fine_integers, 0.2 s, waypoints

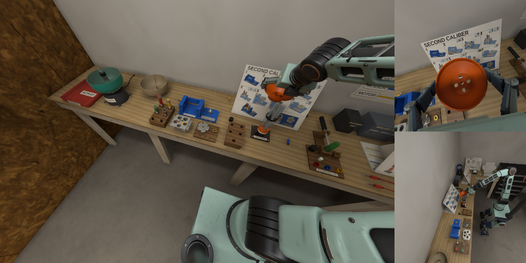R 546 -31 315, 66 -4 -75, -7 -100 -1, 122. Base. Camera -12 157 678, 54 18 -82, 32 -95 0
54648,-3079,31457,29195,-1022,11065,12228,0,0,0

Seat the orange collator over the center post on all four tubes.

54492,-6277,32025,29151,-1072,11072,11178,-2,6,2
